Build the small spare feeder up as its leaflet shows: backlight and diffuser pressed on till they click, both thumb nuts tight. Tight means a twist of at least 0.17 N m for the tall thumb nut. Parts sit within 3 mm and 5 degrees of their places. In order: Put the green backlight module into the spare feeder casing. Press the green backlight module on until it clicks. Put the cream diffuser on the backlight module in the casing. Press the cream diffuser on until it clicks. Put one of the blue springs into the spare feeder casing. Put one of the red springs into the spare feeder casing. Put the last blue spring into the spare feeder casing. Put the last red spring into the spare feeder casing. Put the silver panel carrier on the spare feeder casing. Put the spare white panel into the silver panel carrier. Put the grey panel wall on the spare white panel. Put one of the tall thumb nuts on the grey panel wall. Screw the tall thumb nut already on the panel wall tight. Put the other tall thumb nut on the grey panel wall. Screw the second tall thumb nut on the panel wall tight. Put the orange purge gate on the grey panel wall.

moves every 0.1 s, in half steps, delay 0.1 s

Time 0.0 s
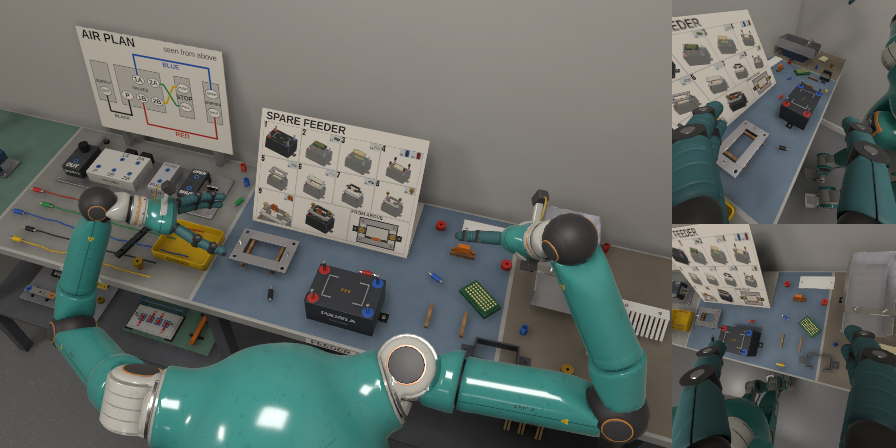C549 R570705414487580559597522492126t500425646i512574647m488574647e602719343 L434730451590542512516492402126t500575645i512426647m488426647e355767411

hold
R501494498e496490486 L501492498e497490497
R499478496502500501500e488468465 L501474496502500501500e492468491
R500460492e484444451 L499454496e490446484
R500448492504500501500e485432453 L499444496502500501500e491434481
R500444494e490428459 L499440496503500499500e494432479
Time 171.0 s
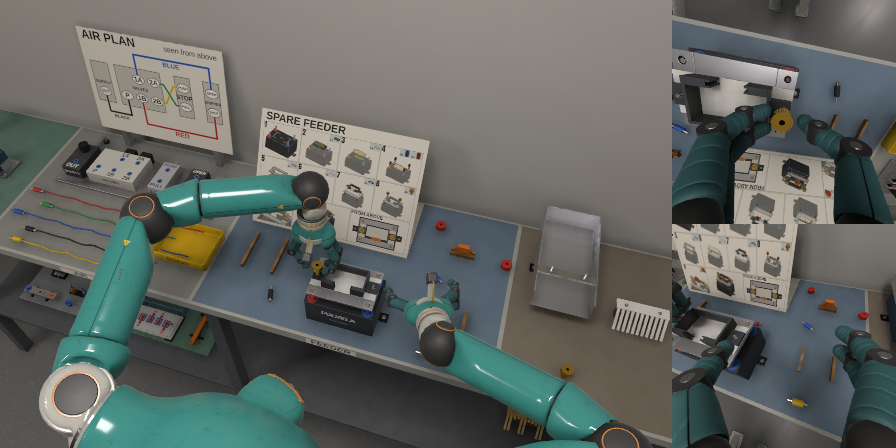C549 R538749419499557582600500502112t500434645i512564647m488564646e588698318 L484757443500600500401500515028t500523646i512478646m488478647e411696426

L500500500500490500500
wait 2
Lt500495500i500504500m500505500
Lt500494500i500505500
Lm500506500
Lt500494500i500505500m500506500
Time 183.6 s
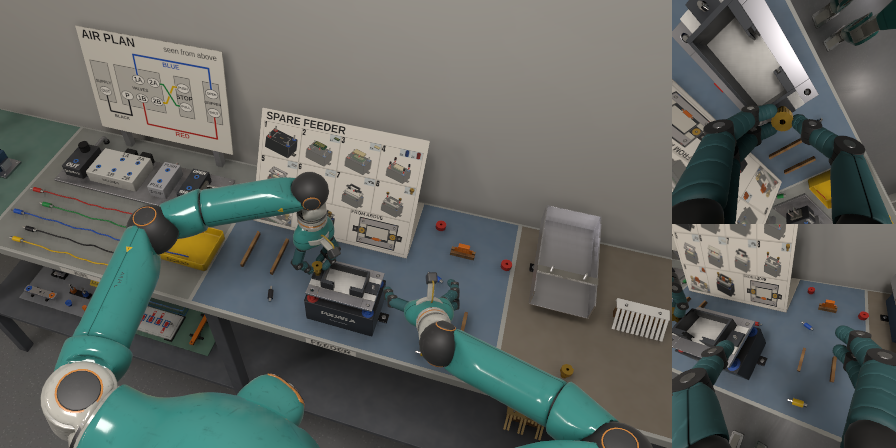C549 R538749419499557582600500502112t500434645i512564647m488564646e588698318 L484757443500600500410500456015t500517645i512485646m488485647e411705427

L500502500500530500500
hold
hold
L501502498500496500500t500487494i500510496m500510496
L501500498500490500500t500495498i500504499m500503499
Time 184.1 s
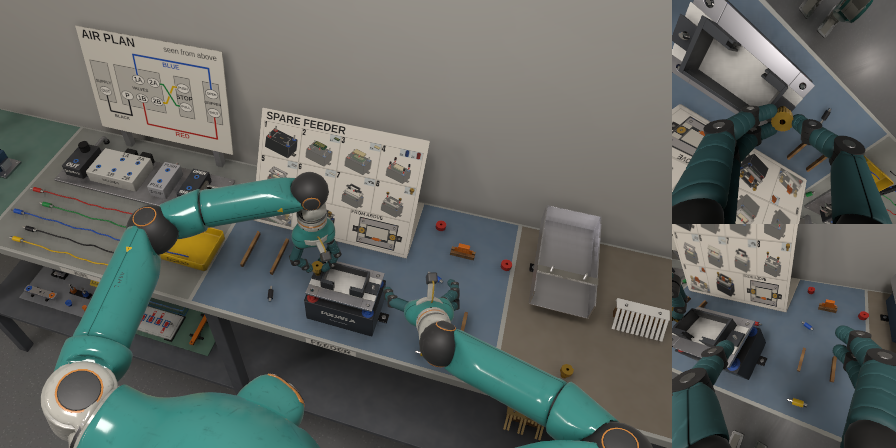C549 R538749419499557582600500502112t500434645i512564647m488564646e588698318 L484757443500600500405500467015t500517645i512485646m488485647e411706427

L501500498499474502500t500501500i500499500m500499500
L501500498499452502500t500502500i500498500m500498500
L501500498500426500500t500503500i500496500m500497500
L501500498502406501500t500504500i500495500m500497500
L500500500501398503500t500504499i500494500m500495499
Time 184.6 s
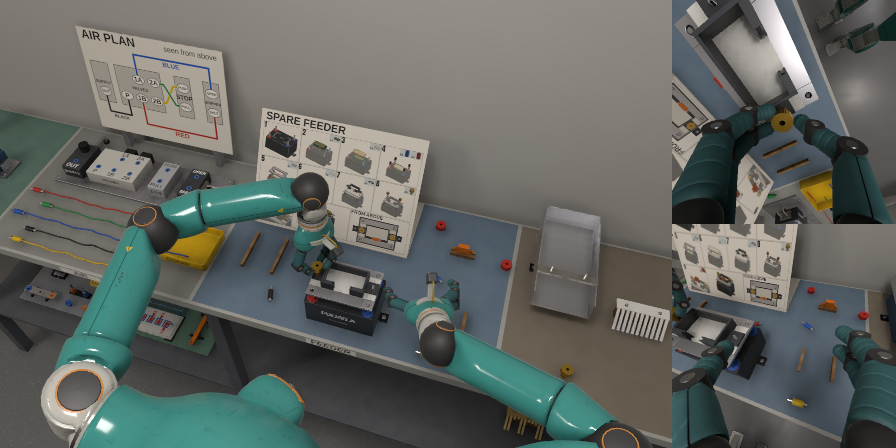C549 R538749419499557582600500502112t500434645i512564647m488564646e588698318 L484757443500600500435500424022t500520646i512481646m488481647e411705427

L502500501500394500500t500503500i500494501
L502500501500394500500i500497501m500498500e500490500
L502500501500396500500i500500501
L502500501502396501500i500501500
L502500501501394503500
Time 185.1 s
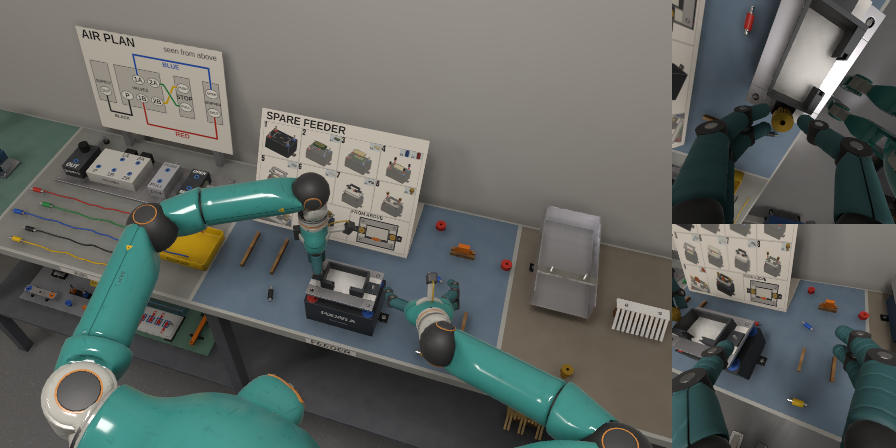C549 R538749419499557582600500502112t500434645i512564647m488564646e588698318 L485757443500600500517500402029t500523645i512477647m488478647e412704427

L502500501499394502500
L502500501500394500500
L502500501502396501500
L501500503502394501500
L501500503500394500500
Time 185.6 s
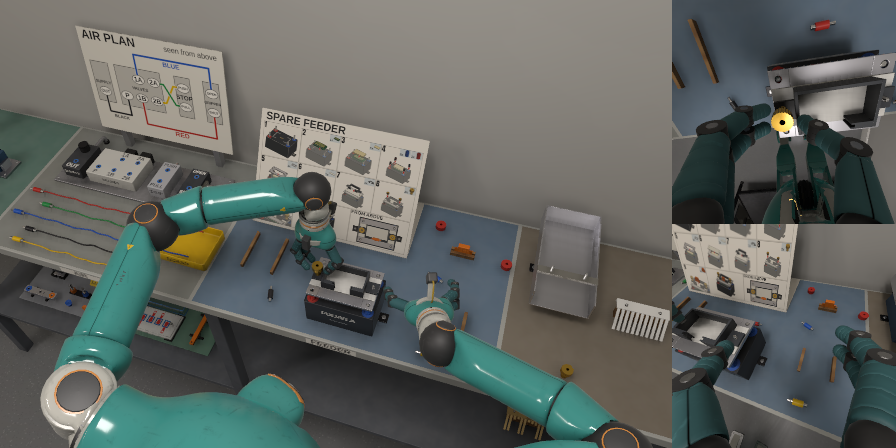C549 R538749419499557582600500502112t500434645i512564647m488564646e588698318 L485757443500600500591500460029t500523646i512478647m488478647e412703427

L499500502500394500500
L499500502501396503500
L499500502501396503500
L499500502500396500500
L497500503500394500500
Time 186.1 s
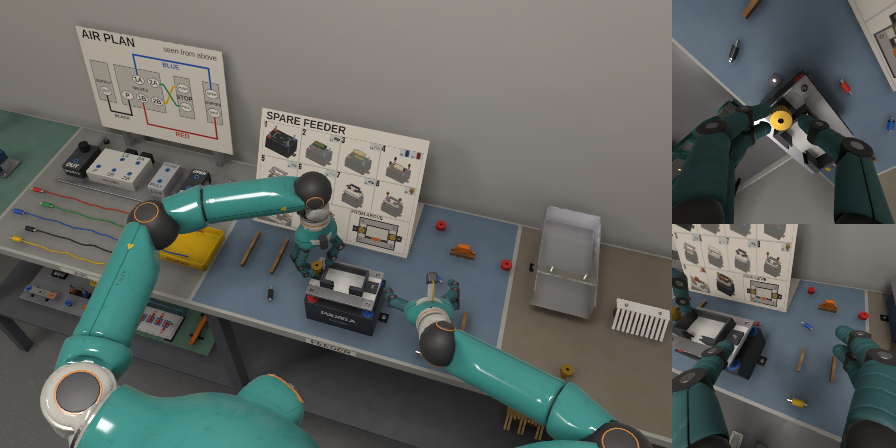C549 R538749419499557582600500501112t500434645i512564647m488564646e588698318 L486757443500600500585500553030t500525646i512478647m488478647e413701426

L491500510501392503500t500497499
L483500515503390505500
L474502521503390505500t500496499
L466502521502386507500t500496499
L491502501502392501500t500499500
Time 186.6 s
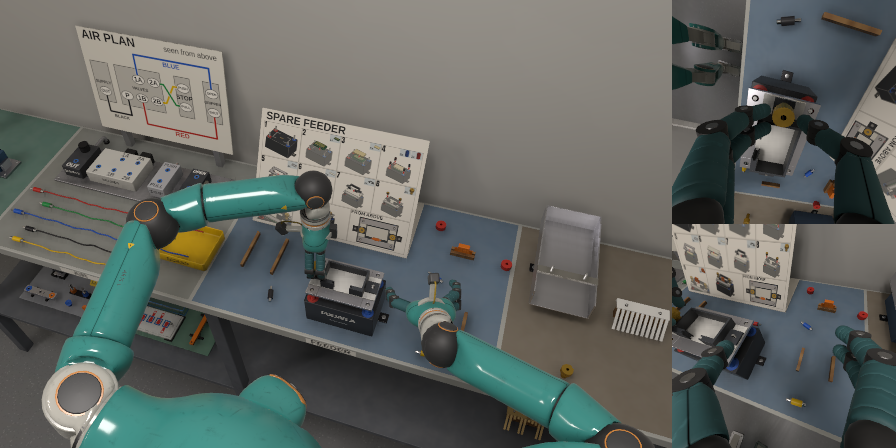C549 R538749419499557582600500502112t500434645i512564647m488564646e588698318 L484757444500600500493500600028t500522645i512478647m488478647e412700426

L501500496501394503500t500501500
L503500497499394502500
L500500500500394500500e501484498
L496500501502394501500
L497498497502398501500
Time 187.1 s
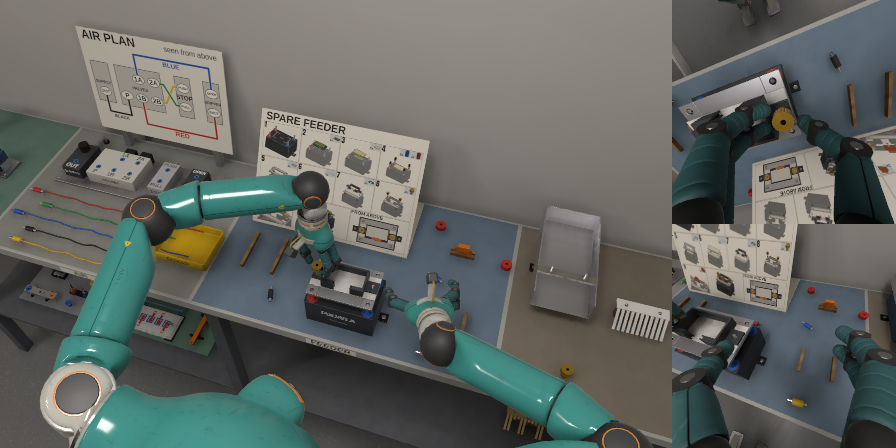C549 R538749419499557582600500502112t500434645i512564647m488564646e588698318 L484757444500600500418500558028t500523645i512478647m488478647e411698426

L501500498500418500500
L503500499500444500500
L500500500500472500500
L500500500500490500500
hold
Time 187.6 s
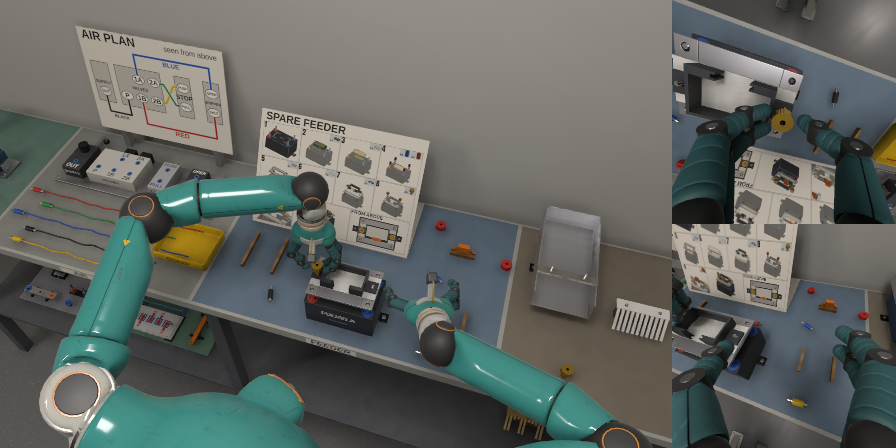C549 R538749419499557582600500502112t500434645i512564647m488564646e588698318 L484757443500600500400500507028t500523645i512478647m488478647e411695426

hold
Lt500496500i500505500m500505500
Lt500495500m500506500
Li500505500m500506500
Lt500495500i500506500m500506500
Lt500500501i500505500m500501500
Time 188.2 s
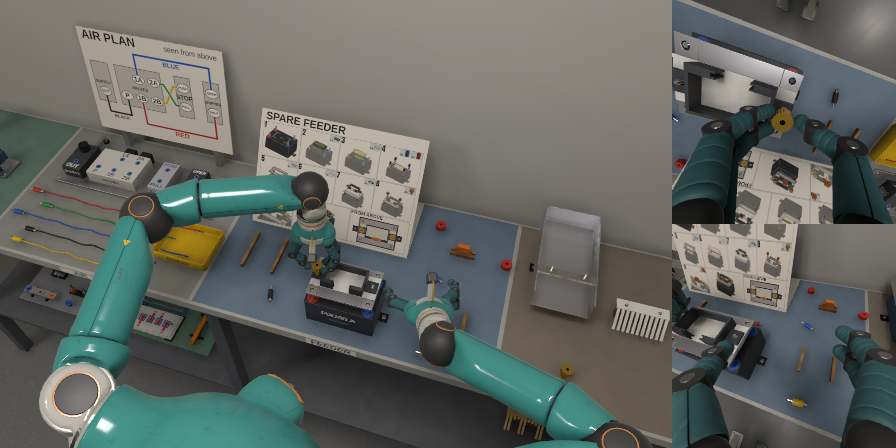C549 R538749419499557582600500502112t500434645i512564647m488564646e588698318 L484757443500600500400500506019t500519646i512483647m488483647e411695426

Lt500501500i500506500
Lt500493497i500505498m500507497
Lt500482492i500512495m500515494
L498500499500504500500t500477490i500515493m500518493
L498500499500520500500
L500500500500540500500t500480491
L500500500500570500500i500516493
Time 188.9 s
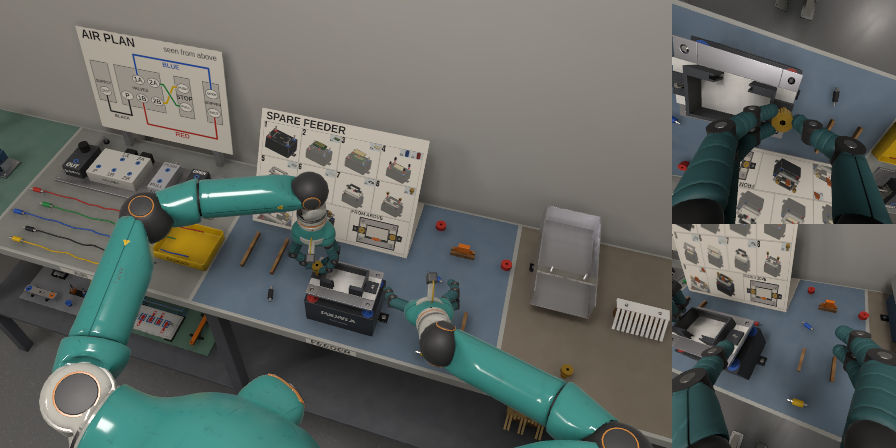C549 R538749419499557582600500502112t500434645i512564647m488564646e588698318 L484757443500600500401500513015t500517645i512486647m488484647e411696426

L499500502498594499500t500480491m500518493
L501500503498604499500
L501500503500606500500t500479490i500517493
L502500501500606500500t500476488i500519491m500520491
L502500501500606500500t500473486i500521490m500523490
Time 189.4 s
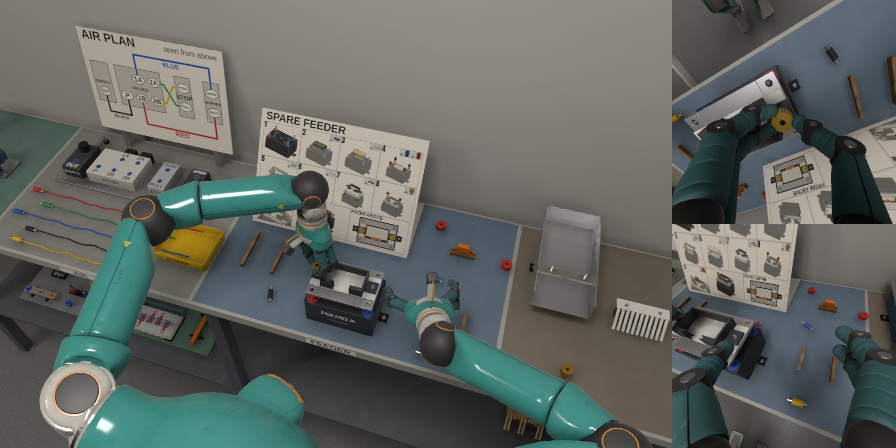C549 R538749419499557582600500502112t500434645i512564647m488564646e588698318 L484757444500600500442500581014t500517645i512486647m488485647e411698426

L502500501500606500500t500473485i500522489
L503500499501606498500
L503500499498606499500
L503500499498606499500
L503500499500606500500
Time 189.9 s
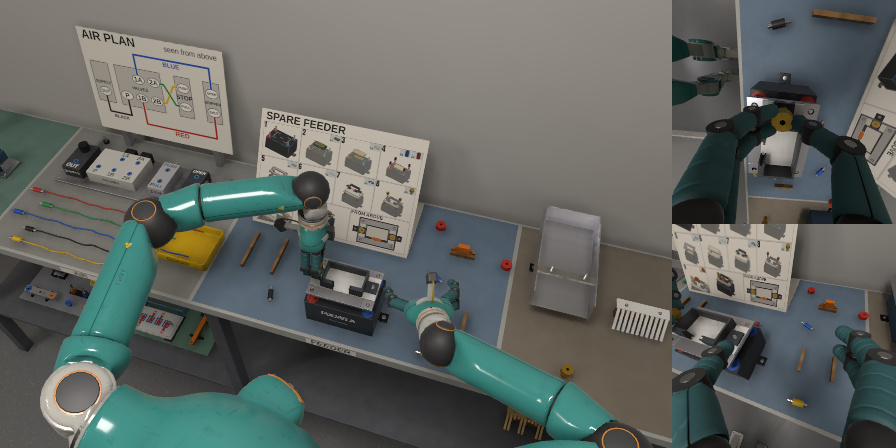C549 R538749419499557582600500502112t500434645i512564647m488564646e588698318 L485757444500600500545501589014t500516645i512486646m488485646e412701426

L503500499501606498500
L503500499501606498500
L501500496498606499500
L501500496498606499500
L501500498501606498500
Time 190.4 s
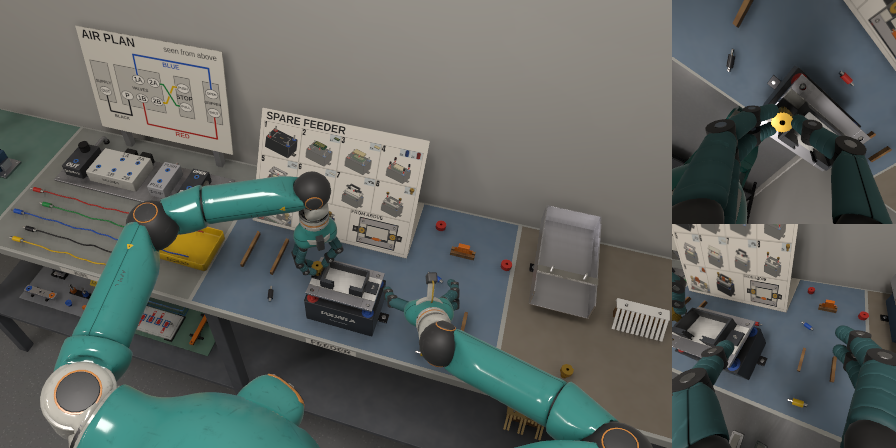C549 R538749419499557582600500502112t500434645i512564647m488564646e588698318 L485757443500600500598500521014t500516645i512486646m488485647e412702427

L499500497501606498500
L499500497498606499500
L499500497498606499500t500478490i500518492m500519492
L499500497498608499500t500479490
L497500497501608498500t500476488i500520491m500521491
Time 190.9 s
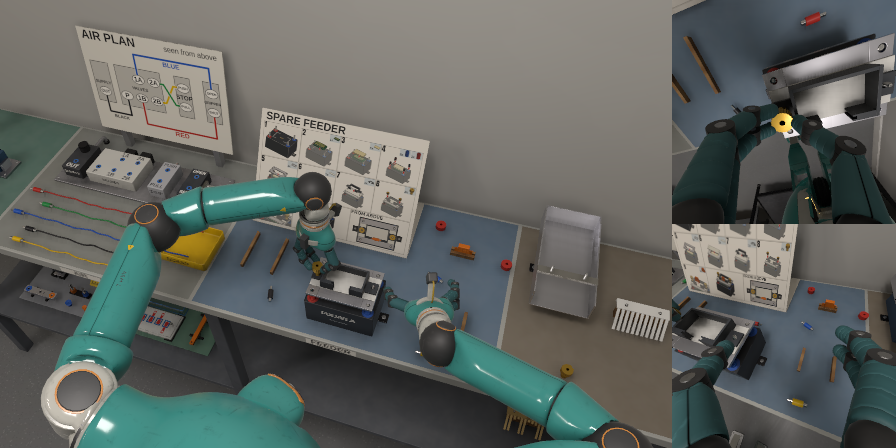C549 R538749419499557582600500502112t500434645i512564647m488564646e588698318 L485757443500600500572500431014t500516645i512486646m488485647e412703427

L496500499501606498500t500473486i500523489m500522490
L496500499498608499500
L498500499498604499500
L500500500498578499500t500474486i500525488m500519491
L503500499500548500500m500516493
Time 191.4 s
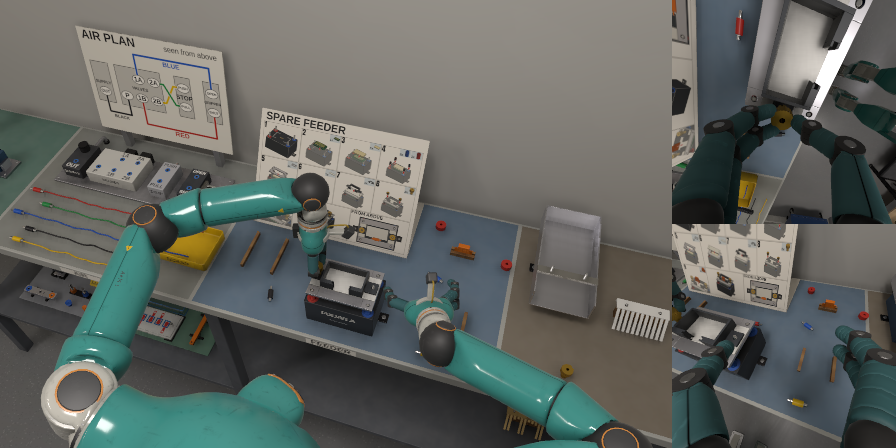C549 R538749419499557582600500502112t500434645i512564647m488564646e588698318 L484757443500600500476500403012t500516644i512483647m488490645e411705427

L508500496500524500500i500528487m500512495
L508500496m500509496
hold
hold
L508500496499496497500t500486494i500515494m500504498
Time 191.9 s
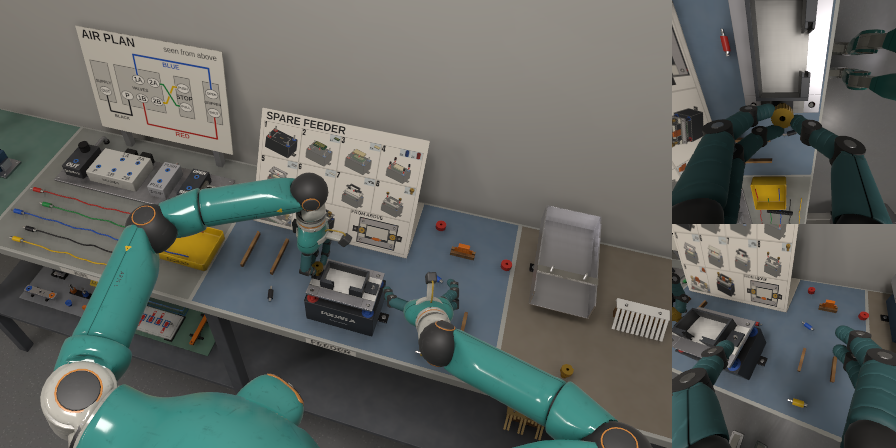C549 R538749419499557582600500502112t500434645i512564647m488564646e588698318 L483757443499600501462500407010t500515644i512482647m488493644e411705427

L508498496499490497500t500500501i500501500m500501500
L508498496500480500500t500502500i500499500m500499500
L508498496500468500500t500503500i500498500m500498500
L508500496500456500500t500503499i500497500m500497499
L508498496500448500500t500505500i500496500m500490500
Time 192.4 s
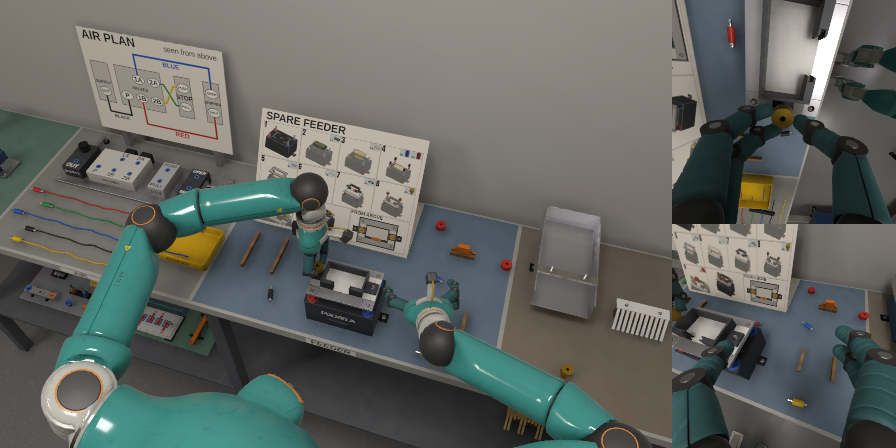C549 R538749419499557582600500502112t500434645i512564647m488564646e588698318 L484757443500600500484500401018t500519645i512480647m488489645e411705427

L507498498500450500500t500505500m500488500
L506498500500460500500t500502501i500499500m500488501
L502500501500476500500m500491501
Lm500498501
hold
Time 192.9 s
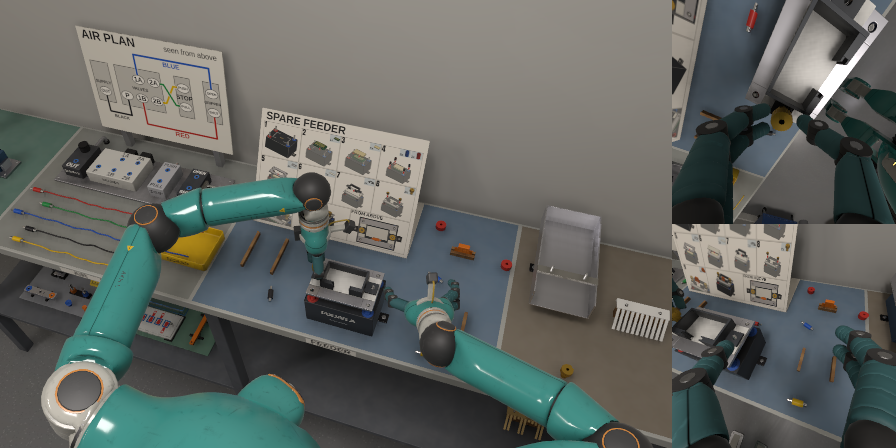C549 R538749419499557582600500501112t500434645i512564647m488564646e588698318 L485757443500600500513500401029t500523645i512477647m488476646e412704427

Lt500501500m500503500
Lt500496500i500505499m500503500
Lt500495500i500506499m500505500
Lt500495500i500506500
Lt500495500i500505500m500505500
Lt500499500i500499500m500505500
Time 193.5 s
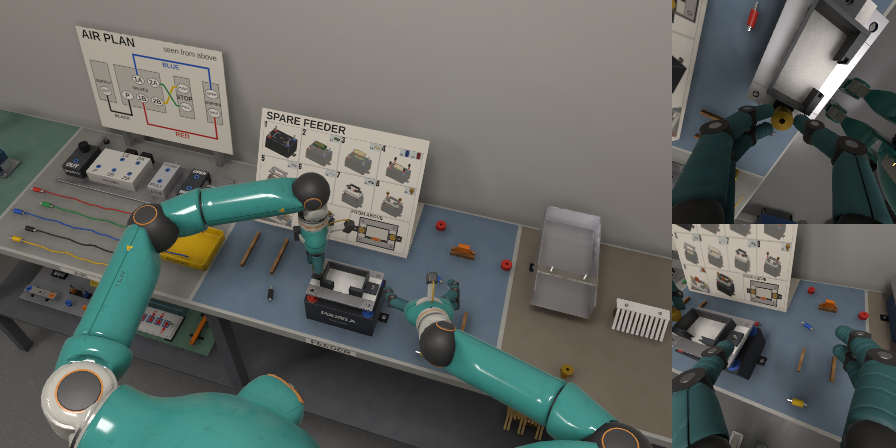C549 R538749419499557582600500502112t500434645i512564647m488564646e588698318 L484757443500600500513500401021t500519646i512481647m488480646e412704427

Li500499499m500505500
Lt500500499m500502500
Lt500487495i500511497m500507497
Lt500479491i500517495m500513495
Li500515495
Lt500479490i500516494m500514494
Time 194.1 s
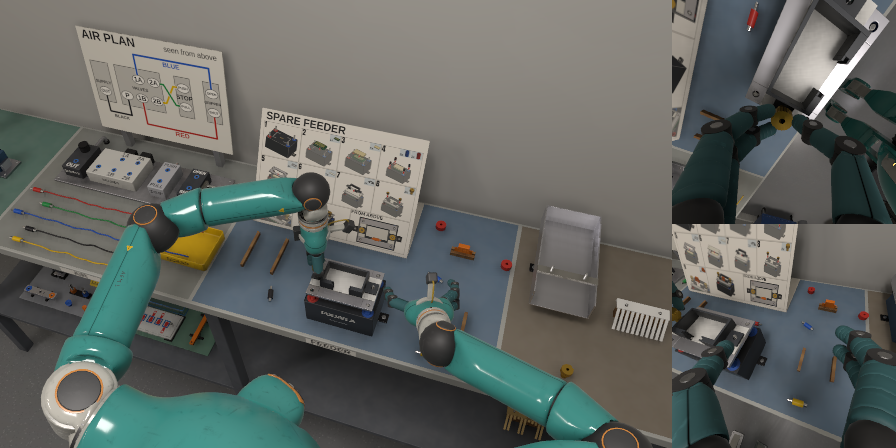C549 R538749419499557582600500502112t500434645i512564647m488564646e588698318 L484757443500600500513500401015t500516645i512483646m488485646e412704427

L500500500500510500500i500517494m500515494
L500500500500524500500t500478489i500518493m500516493
L500500500500538500500t500476488i500520492m500517493
L500500500500546500500
L500500500498542499500t500474486i500523490m500518492
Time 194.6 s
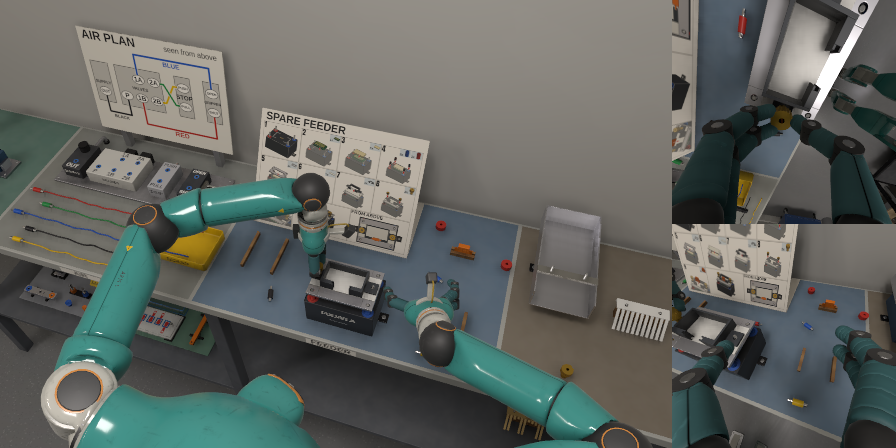C549 R538749419499557582600500502112t500434645i512564647m488564646e588698318 L484757443499600500488500401013t500515645i512483646m488487646e412705427

L503500499498534499500t500473485i500524489
L503500499500522500500i500525489
hold
L505500497m500515493
hold
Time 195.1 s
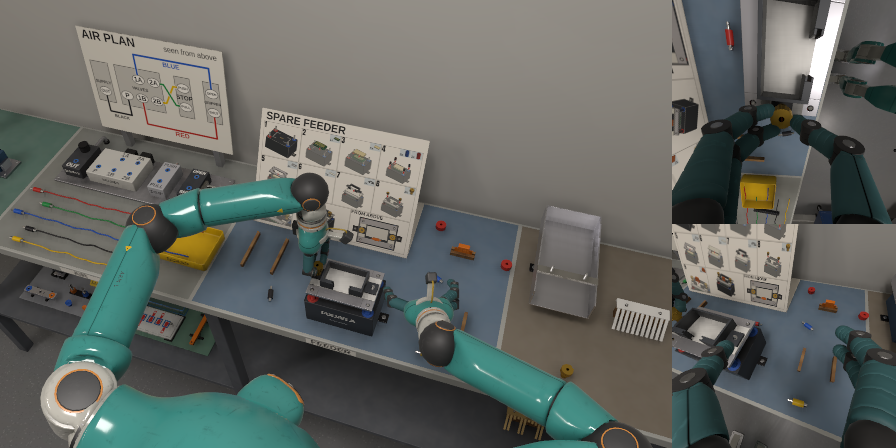C549 R538749419499557582600500502113t500434645i512564647m488564646e588698318 L484757443499600501472500404012t500515645i512482647m488489645e411705427

hold
Rt500499500i500502500m500502500
Rt500496500i500505500m500505500
Rt500493500i500508500m500508500
Rt500493500i500508500m500508500
Rt500494500 Lt500474486i500526488m500514493
Rt500497500
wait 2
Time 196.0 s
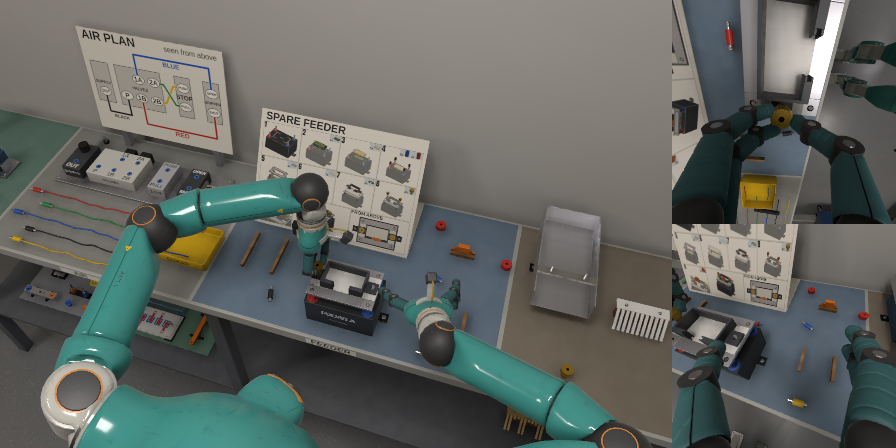C549 R538749419499557582600500502126t500425645i512574647m488574646e588698318 L484757443499600501472500404012t500515645i512482647m488489645e411705427

R521506494492496500500t500505500i500495500m500495500 Lt500480490i500521491m500510495
R540514487486490498500t500512500i500488500m500487500 Lt500493498i500507498m500504499
R558518481480486496500t500512500i500489500m500488500 Lt500501500i500499500m500499500
R572522477477482495500t500510500i500489500m500489500 Lt500502500i500498500m500498500
R581522475472480495500t500507500i500489500m500488500 L505498497t500503500i500497500m500497500
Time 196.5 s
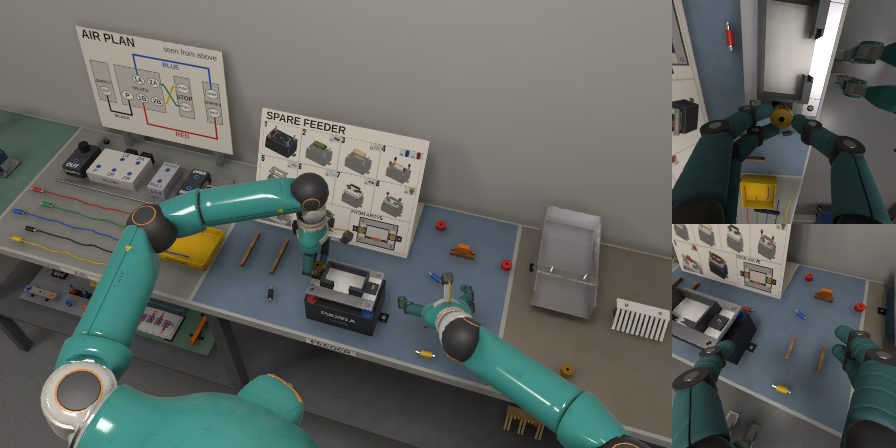C549 R547752415494566575600498509109t500436646i512563647m488562647e588695312 L484757443499600501472500404016t500517645i512480647m488487646e411705427

R586524474470480495500t500506500i500489500m500488500 L505496497t500503500i500496500m500496500
R586526474471478493500t500505500i500489500m500488500 L505492497t500510500i500492500m500487500
R584528472471478493500t500506500i500489500m500488500 L503488499i500495500m500486500
R580528471471478493500t500507500i500489500m500488500e500496508 L500480500t500506500
R580526473469476490500t500508500i500489500m500488500 L497474501499500497500m500496501
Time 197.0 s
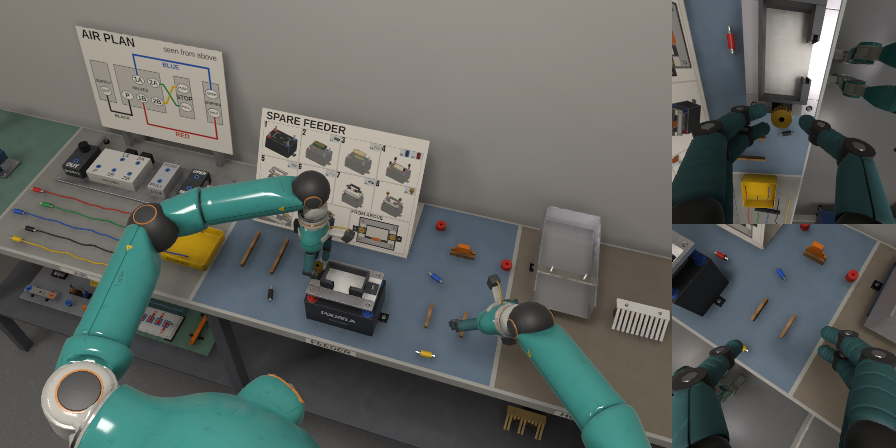C549 R573761407486585550595498531080t500447646i512545647m488543647e587692306 L484754443500600500472500404037t500527645i512473647m488473646e412703427

R581526475470476489500t500509500i500489500m500488500 L486472504497498495500m500501501
R584530474471478487500t500509500i500488500m500488500 L470474507497498491500
R584528474473478485500t500509500i500488500m500495500 L445482514495498484500
R582526473474478483500t500509500i500494500m500495500 L422490522495500477500
R580526473474480483500t500511500i500495500m500497500 L404496526492498472500e368514494
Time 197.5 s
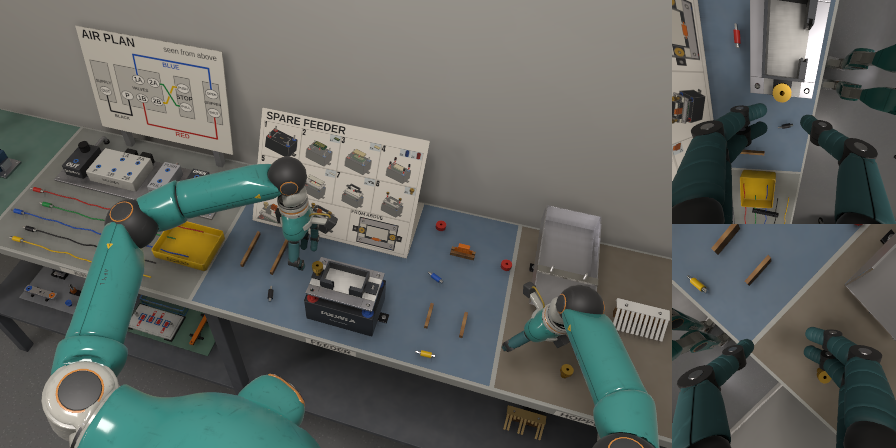C549 R595768399489597523586498551053t500460646i512529647m488530647e588695315 L474748446512599497472501404037t500527645i512473647m488474647e396703428

R580526473474480483500t500512500 L397500526491498470500
R572526477478482485500t500506499i500494499m500494499 L397500526489498467500
R563524480479484487500t500503500i500499500m500499500 L397504526489498469500
R548516486484488491500t500503500 L397502528491498470500
R533510489490492493500i500502500 L399502527491500470500
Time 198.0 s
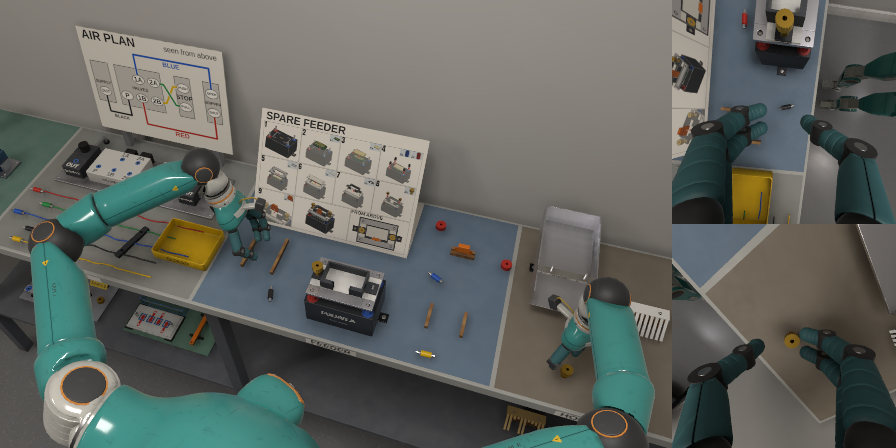C549 R612774393497600504578500563039t500470646i512525647m488526646e587698323 L449748452537592490474500403037t500527645i512473647m488474647e367708422

R517506493495496494500t500502500 L406500525491500470500
R507502498499498497500 L411500524492498472500
L427502519495498477500
L445502514495498484500e466498475
L472502510497500491500
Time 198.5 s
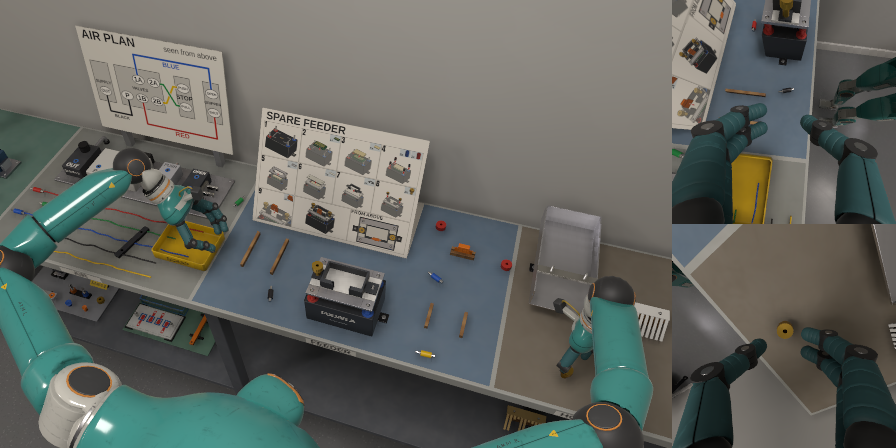C549 R615775392500600500576500565038t500472646i512527647m488526647e587699325 L425748458560579485476500403037t500527645i512473647m488474647e344711409

L491500503
hold
hold
hold
hold
R500516500
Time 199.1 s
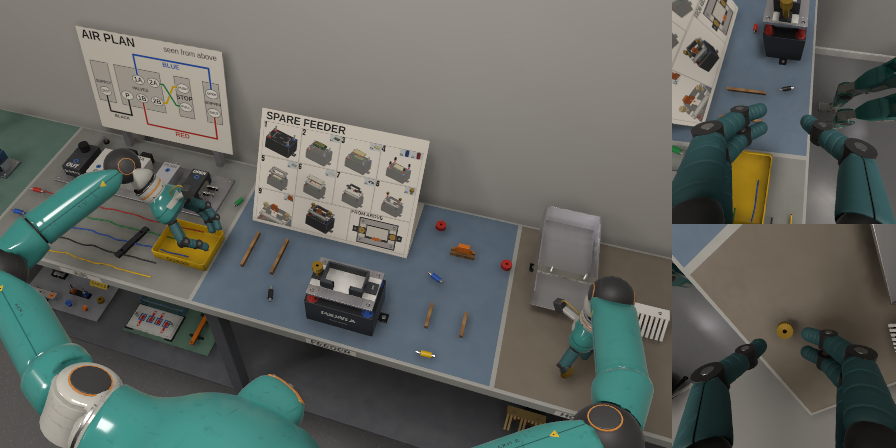C549 R615775392500600500576500565038t500472646i512527647m488526647e587699325 L424748458561578485475500403037t500527645i512473647m488474647e344711408

R501534498
R501544498e499512510
R500542500
R500536500
R501530498 L500504500
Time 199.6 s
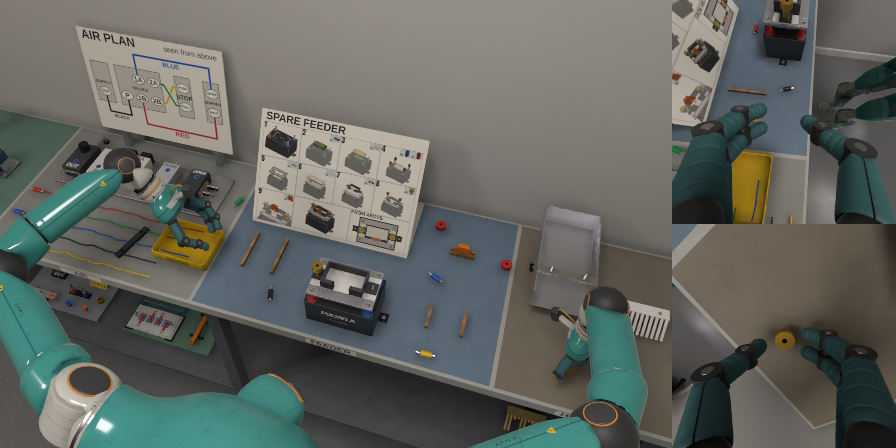C549 R615785392500600500576500565038t500472646i512527647m488527647e587703327 L424748458561578484475500403037t500527645i512473647m488474647e344711408

R500514500
hold
hold
hold
Rt500506500i500495500m500495500
hold
